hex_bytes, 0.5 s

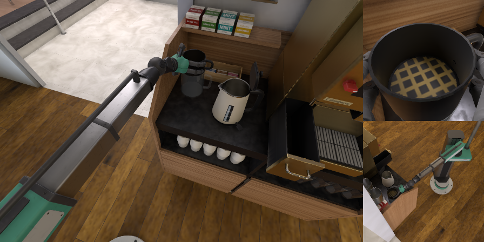R 62 509 704, 64 39 67, 72 0 -69, 107, tips 18 -63 147, 18 60 147, -18 64 147, -18 -64 147. Camera 703, 1 83 56, 100 -1 0

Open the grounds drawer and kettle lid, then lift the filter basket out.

8868D565E8309407EA46580081E8058007D98018007DF80880082A807
